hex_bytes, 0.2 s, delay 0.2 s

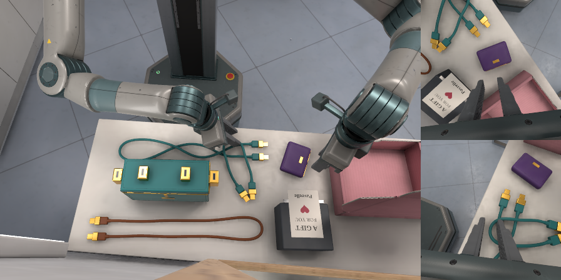R 64 767 324, 46 88 8, 17 0 -99, 26. L 270 672 220, 1 100 0, 56 0 83, 29. Camera 1594, 0 93 38, 100 1 0

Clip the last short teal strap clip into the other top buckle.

85680175A800800800CB1800800800800800800C61
